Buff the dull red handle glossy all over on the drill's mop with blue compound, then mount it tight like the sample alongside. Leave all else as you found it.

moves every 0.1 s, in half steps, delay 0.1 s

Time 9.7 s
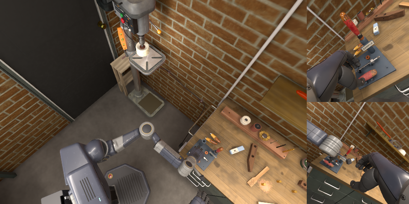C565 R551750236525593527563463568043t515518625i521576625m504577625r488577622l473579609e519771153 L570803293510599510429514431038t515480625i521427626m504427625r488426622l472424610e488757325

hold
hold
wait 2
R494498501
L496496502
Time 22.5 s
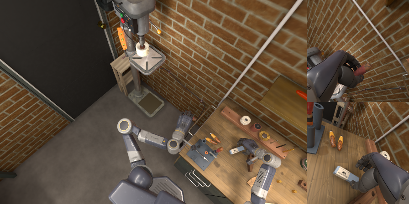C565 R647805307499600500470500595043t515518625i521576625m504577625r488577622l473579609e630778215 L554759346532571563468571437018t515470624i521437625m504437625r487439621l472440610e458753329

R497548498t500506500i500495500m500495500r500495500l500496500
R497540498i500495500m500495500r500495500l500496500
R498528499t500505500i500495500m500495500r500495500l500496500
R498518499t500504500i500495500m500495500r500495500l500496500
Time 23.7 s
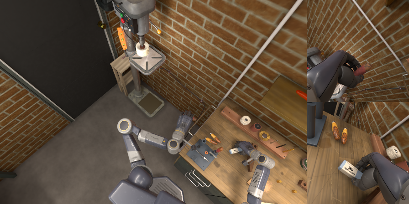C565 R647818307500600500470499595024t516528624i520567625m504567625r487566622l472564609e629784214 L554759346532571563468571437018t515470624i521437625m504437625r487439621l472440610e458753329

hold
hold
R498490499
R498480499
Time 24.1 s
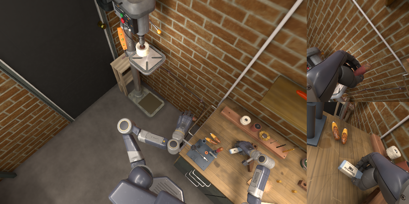C565 R647818307499600500470499595024t516528624i521567625m504567625r488566622l472564609e629784214 L554759346532571563468571437018t515470624i521437625m504437625r487439621l472440610e458753329

R498460499
R497442498t501531487
R497420498
R498406496
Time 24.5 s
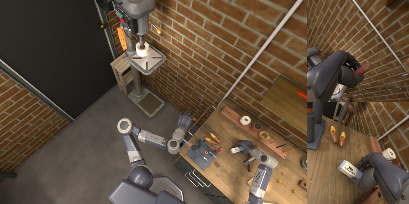C565 R647811307500600500470500595024t516528624i521567625m504567625r488566622l472564609e630781215 L554759346532571563468571437018t515470624i521437625m504437625r487439621l472440610e458753329

R496402492501504498500 Lt502469487m501509496
R491406489504508498500e510458492
R480416476511514498500e514480466
R470426467516522499500e514502449
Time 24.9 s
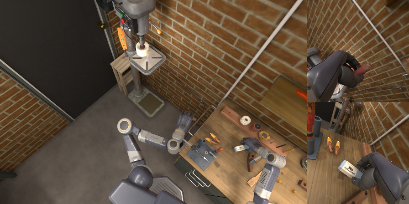C565 R646790306501600502472498596024t516528624i521567625m504567625r488566622l472564609e632771215 L554759346532571563468571437018t515470624i521437625m504437625r487439621l472440610e458753329

R463434459521526498500e513514440
R459440457521528498500t500531488
R458442456521530498500
R458442456521530498500
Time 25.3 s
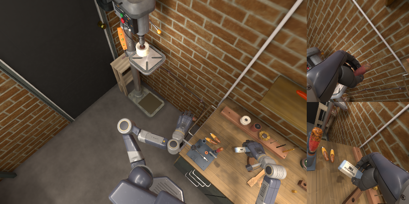C565 R639776299504599516490485598024t516528624i521567625m504567625r488566622l472564609e635773203 L554758346532571563468571437018t515470624i521437625m504437625r487439621l472440610e458753329

R458440458523528499500
R458442458523528499500
R457442457521530498500e503488468
R458442456521530498500e503476475
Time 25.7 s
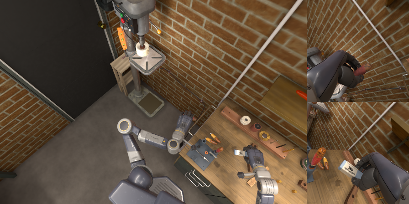C565 R631763290511595531511468594024t516528624i521567625m504567625r488566622l472564609e636775193 L554758346532571563468571437018t515470624i521437625m504437625r487439621l472440610e458753329

R457442457522528496500
R458442458522528496500
R460444460521528498500
R460446462520526499500
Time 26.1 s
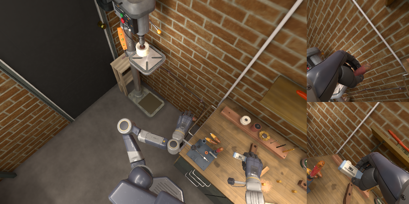C565 R622750281522588543530452583024t516528624i521567625m504567625r488566622l472564609e636769189 L554759346532571563468571437018t515470624i521437625m504437625r487439621l472440610e458753329

R467458470516522499500
R478472479510514500500
R488484489504508501500
Re501488498
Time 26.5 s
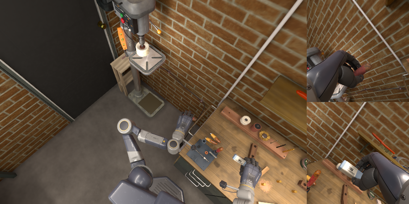C565 R616741275529582549542443570024t516528624i521567625m504567625r488566622l472564609e637762190 L554758346532571563468571437018t515470624i521437625m504437625r487439621l472440610e458753329

hold
Rt499531488r500495498
hold
hold
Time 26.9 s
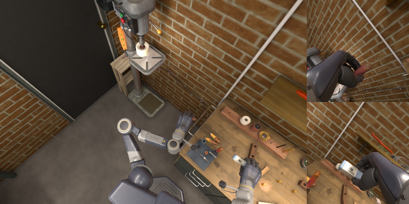C565 R616741275530582549543443569024t516528624i521567625m504567625r488566622l472564609e637760190 L554759346532571563468571437018t515470624i521437625m504437625r487439621l472440610e458753329

B500501500
B500505500
B500510499
B500515498
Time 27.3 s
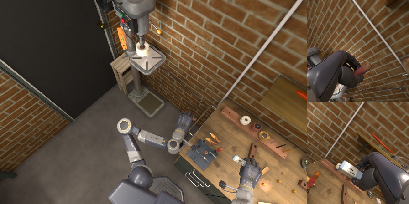C565 R616741275530582549543443570024t515528624i521567625m504567625r487566621l472564609e637760190 L554758347532571563468571437018t515470624i521437625m504437625r487439621l472440610e457753330

B501520498
B501526498
B501531498
B500535497
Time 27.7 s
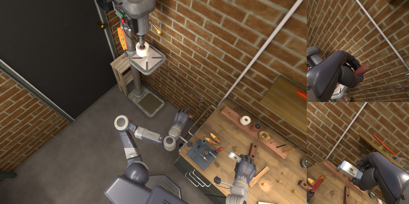C565 R610741280530582549544443569024t515528624i521567625m504567625r487566621l472564609e630760195 L549758352532571563468571437018t515470624i521437625m504437625r487439621l472440610e452753336

B500539497
B501544497
B501548496
B501552496
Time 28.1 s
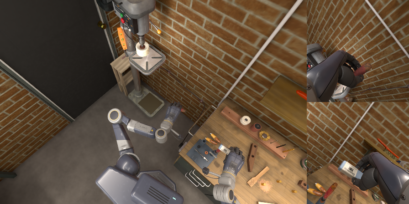C565 R597741290531582549544443569024t515528624i521567625m504567625r487566621l472564609e617760205 L537758362532571563467571438018t515470624i521437625m504437625r487439621l472440610e440753347

B501555496
B502559495
B502562495
B501564495
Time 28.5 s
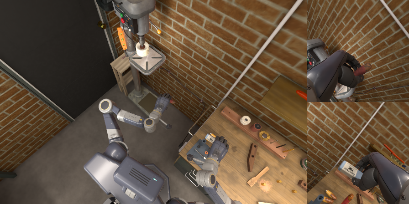C565 R581741305531582548545443568024t515528624i521567625m504567625r487566621l472564609e599760219 L521758378533571562466571438018t515470624i521437625m504437625r487439621l472440610e424753364

B501566495
B502568494
B502570494
B502572494
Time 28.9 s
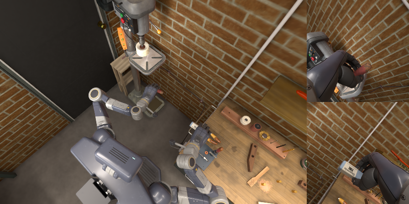C565 R560741323532582548546443568024t515528624i521567625m504567625r487566621l472564609e578760237 L502758397534571562465571439018t515470624i521437625m504437625r487439621l472440610e405753384

B502573494
B501573494
B501573494
B502572494
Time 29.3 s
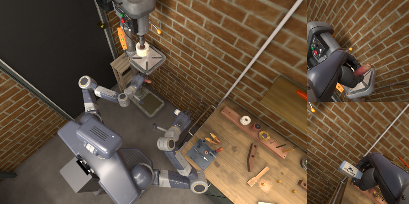C565 R539741344533582547548443567024t515528624i521567625m504567625r487566621l472564609e555760257 L482759419536571561464571439018t515470624i521437625m504437625r487439621l472440610e385753407

B502572494
B501571495
B501570495
B502568495
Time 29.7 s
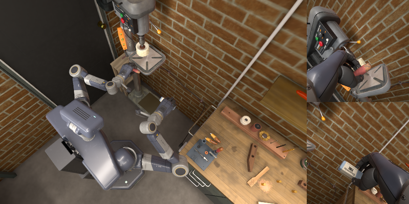C565 R518741364534582546549443566024t515528624i521567625m504567625r487566621l472564609e532760277 L462759440537571560463571440018t515470624i521437625m504437625r487439621l472440610e364753430

B502566494
B502563495
B501560495
B501557495
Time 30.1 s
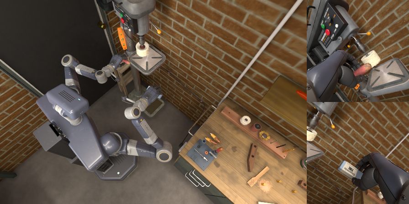C565 R498741383535582546550443565024t515528624i521567625m504567625r487566621l472564609e511760296 L444759460538571560462571440018t515470624i521437625m504437625r487439621l472440610e346753452

B501554495
B501551496
B501547497
B501543497
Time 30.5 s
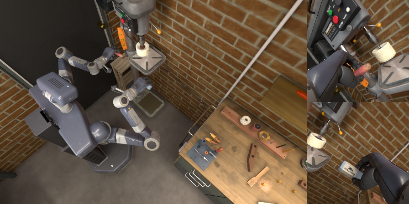C565 R482741399535582545551443564024t515528624i521567625m504567625r487566621l472564609e494760312 L429759477539571559461571441018t515470624i521437625m504437625r487439621l472440610e332753470

B501538497
B501533497
B501528497
B500524498
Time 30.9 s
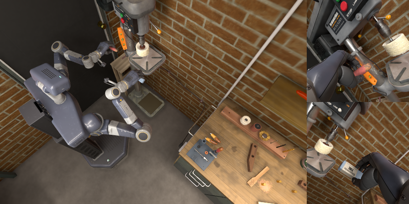C565 R471741411536582545551443564024t515528624i521567625m504567625r487566621l472564609e483760323 L419759489539571559461571441018t515470624i521437625m504437625r487439621l472440610e321753483

B500519499
Rt501531488m501492498 B500514499
B500508499
hold
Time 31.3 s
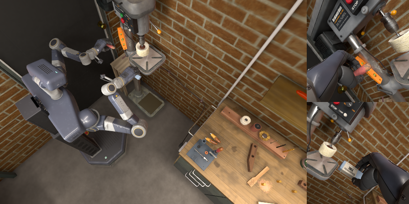C565 R466741417536582545552443564024t515528624i521567625m504567625r487566621l472564609e477760329 L413759495539571559460571441018t515470624i521437625m504437625r487439621l472440610e316753489

hold
hold
hold
hold
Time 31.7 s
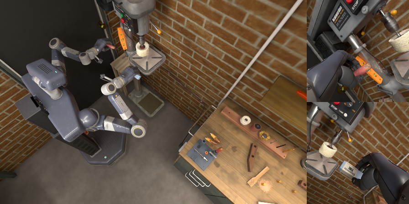C565 R466741416536582545552443564024t515528624i521567625m504567625r487566621l472564609e476760329 L414758495539571559460571442018t515470624i521437625m504437625r487439621l472440610e316753490

hold
hold
hold
hold
R491488509501500496500
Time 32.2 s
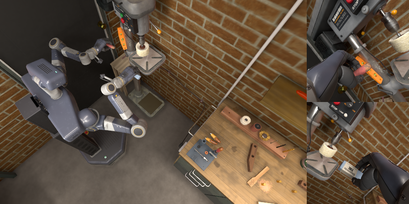C565 R466741417536582545552443564024t515528624i521567625m504567625r487566621l472564609e476760329 L413759495539571559460571441018t515470624i521437625m504437625r487439621l472440610e316753490

R484478526504500491500
R475462546507500483500
R466450562509500477500
R461442570510500472500e493430566
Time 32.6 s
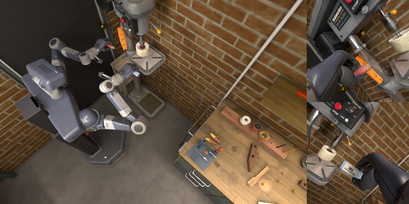C565 R463736422541578547548438562024t515528624i521567625m504567625r487566621l472564609e477755335 L414758495539571559460571442018t515470624i521437625m504437625r487439621l472440610e316753490

R460438574511500471500e486428566
R460436574511500471500e481450582
R460438574511500471500e477468592
R462440576511500471500e473470584
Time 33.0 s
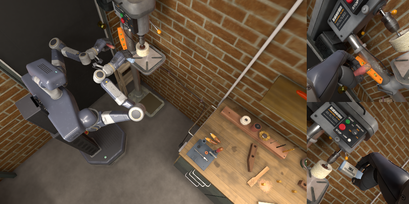C565 R455723439556564552533425557024t515528624i521567625m504567625r487566621l472564609e474741351 L413759495539571559460571441018t515470624i521437625m504437625r487439621l472440610e316753490

R462438576511500471500e470482584
R460438574511500471500e466496586
R462440576511500471500e464500580
R463440574511500471500e460502574
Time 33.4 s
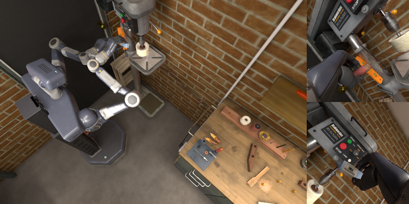C565 R447709456569547556516415551024t515528624i521567625m504567625r487566621l472564609e466736370 L413759495539571559460571441018t515470624i521437625m504437625r487439621l472440610e316753490

R463440574511498471500e460504567
R464440572511498471500e460500557
R466442569512500472500e456504555
R474454555511500478500e466506542
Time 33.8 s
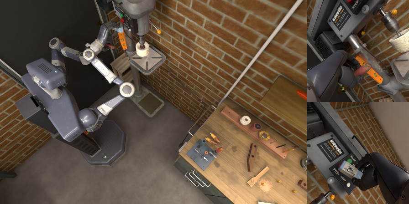C565 R439695473576527559497410544024t515528624i521567625m504567625r487566621l472564609e457735385 L413759495539571559460571441018t515470624i521437625m504437625r487439621l472440610e316753490

R480468539507498483500t502531488m500492497
R490480518
R498492503502500497500
R501496496
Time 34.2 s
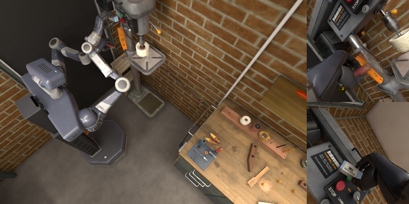C565 R435687483579514560486409540024t515528624i521567625m504567625r487566621l472564609e451735391 L413759495539571559460571441018t515470624i521437625m504437625r487439621l472440610e316753490

hold
hold
hold
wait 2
R502498494
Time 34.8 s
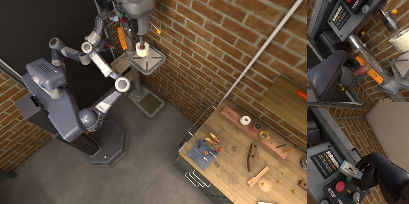C565 R435687483579513560486409539024t515528624i521567625m504567625r487566621l472564609e450735391 L413759495539571559460571441018t515470624i521437625m504437625r487439621l472440610e316753490

hold
hold
R499500494
hold
R504498498
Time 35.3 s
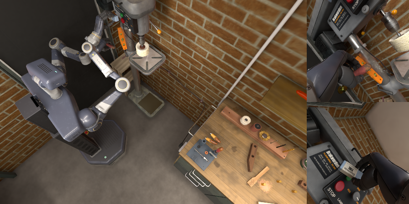C565 R435687483579513560486409539024t515528624i521567625m504567625r487566621l472564609e451735391 L413759495539571559460571441018t515470624i521437625m504437625r487439621l472440610e316753490

R510498502500498500500
R519498508499498502500
R528498515500496503500
R532498520500496503500
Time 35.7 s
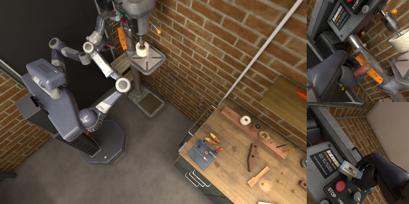C565 R437687484579514560486409540024t515528624i521567625m504567625r487566621l472564609e451736391 L413759495539571559460571441018t515470624i521437625m504437625r487439621l472440610e316753490

R530498516
R524496512
R520496509
R517498507e501498498
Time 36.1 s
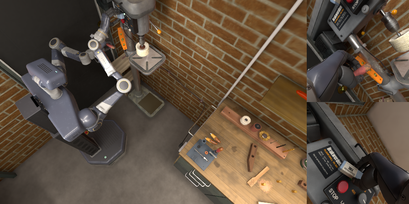C565 R443687489577515562486409540024t515528624i521567625m504567625r487566621l472564609e452737391 L413759495539571559460571441018t515470624i521437625m504437625r487439621l472440610e316753490

R519500508
R520502509499500502500
hold
hold
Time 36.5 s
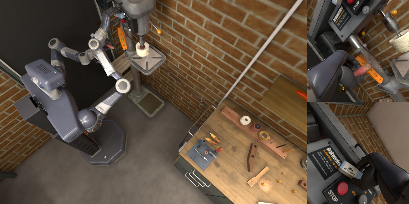C565 R443686490577515562486409539024t516527624i521566625m504566624r487565621l472564609e452737391 L413758495539570559461571442018t515470624i521437625m504437625r487439621l472440610e316753490

hold
Rt503533487i499484495r501498500
hold
hold
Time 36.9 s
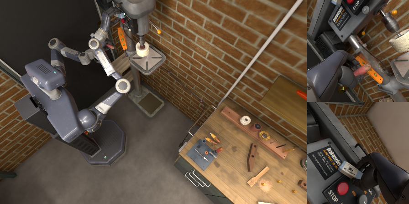C565 R443686490577515563486409539024t516527624i521566625m504566624r487565621l472564609e452737391 L413758495539571559460571442018t515470624i521437625m504437625r487439621l472440610e316753490

hold
hold
hold
hold
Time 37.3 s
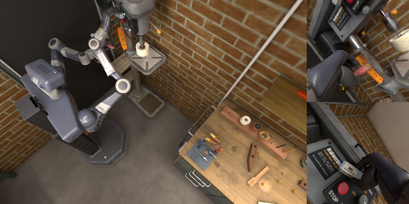C565 R443686490576515563486409539024t516527624i520566625m504566624r488565621l472564609e452737391 L413758495539571559461571442018t515470624i521437625m504437625r487439621l472440610e316753490

hold
hold
R513502499
R503504492
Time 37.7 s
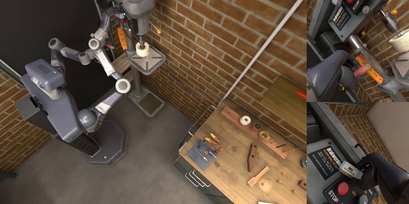C565 R443686490576515563486409539024t516527624i520566625m504566624r488565621l472564609e452737391 L413758495539571559461571442018t515470624i521437625m504437625r487439621l472440610e316753490

R483502479i500483495r500496499
R464504465500502500500
R460512452502506504500e502500497
R469528447503508507500e504504498
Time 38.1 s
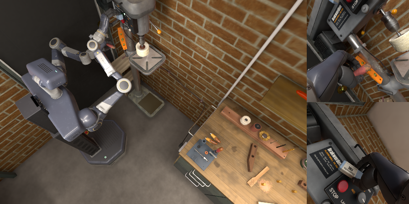C565 R441688487577516562487409540024t516528624i520567625m504566625r488565621l472564609e452737391 L414759496539571559460571441018t515470624i521437625m504437625r487439621l472440610e316753490

R491550443502514511500e510518497
R511570442504520515500e514532498
R519582442505522518500e513536499
R521584442503524520500e513536499
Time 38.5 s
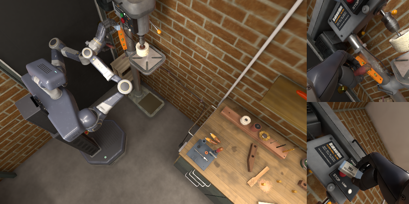C565 R438698475581521555498408538024t516528624i520567625m504566625r488565621l472564609e454740390 L413759495539571559460571441018t515470624i521437625m504437625r487439621l472440610e316753490

R521584439503524520500e509538501
R523584440505524518500e511542498
R530584450505524518500e508542499
R539582462503526520500e510542497
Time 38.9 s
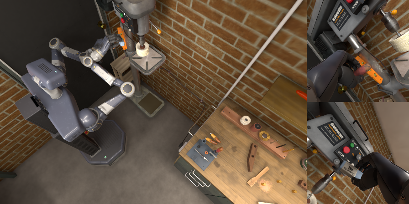C565 R443717462586530542516407534024t516528624i520567625m504566625r488565621l472564609e457749389 L413759495539571559460571441018t515470624i521437625m504437625r487439621l472440610e316753490

R552580478503526520500e507544497
R563578493503526520500e508548496
R571576503503524520500e502546497
R571574506503524520500e503544495
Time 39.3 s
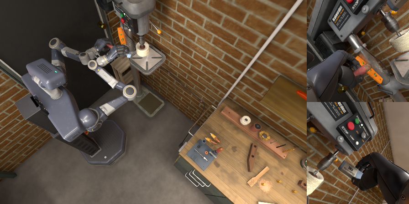C565 R454735457587542526535410527024t516528624i520567625m504566625r488565621l472564609e458758389 L413759495539571559460571441018t515470624i521437625m504437625r487439621l472440610e316753490

R571574506505524521500e501542496
R571574506503524520500
R566574510504520515500
R557572513504514512500
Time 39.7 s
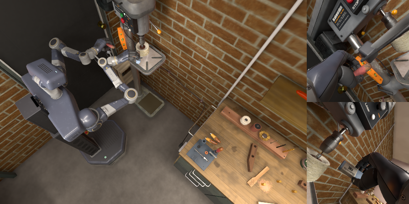C565 R470752459583554512552416517024t516528624i520567625m504566625r488565621l472564609e459767388 L413758495539571559460571441018t515470624i521437625m504437625r487439621l472440610e316752490

R540554513
R523536509502502501500
R510518502
R503506500500500500500
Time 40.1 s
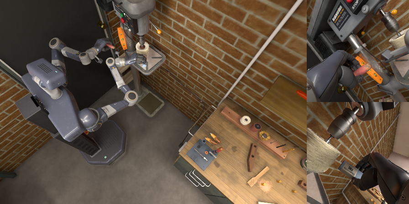C565 R479765462581559507558419511024t516528624i520567625m504566625r488565621l472564609e458774387 L413759495539571559460571441018t515470624i521437625m504437625r487439621l472440610e316753490

hold
hold
hold
hold
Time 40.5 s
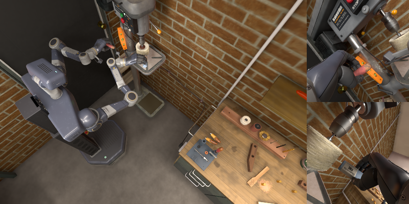C565 R480766463581559507558419512024t516528624i520567625m504566625r488565621l472564609e457775387 L413759495539571559460571441018t515470624i521437625m504437625r487439621l472440610e316753490

Rt502531488i500481494m501492497
R497496498
hold
Lt501469487i500519493m499508497r501503500
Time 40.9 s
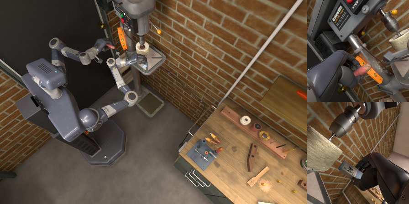C565 R480766463581559507558419512024t516528624i521567625m504566625r488565622l472564609e457775387 L413759495539571559460571441018t515470624i521437625m504437625r487439621l472440610e316753490

hold
hold
Li498518493r501505499
hold
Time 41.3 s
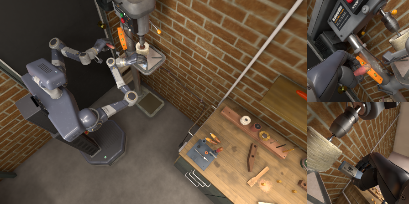C565 R479766463581559507558419512024t516528624i521567625m505566625r488565622l472564609e457775387 L413759495539571559460571441018t515470624i522438625m503437625r488438622l472440610e316753490

hold
hold
hold
hold
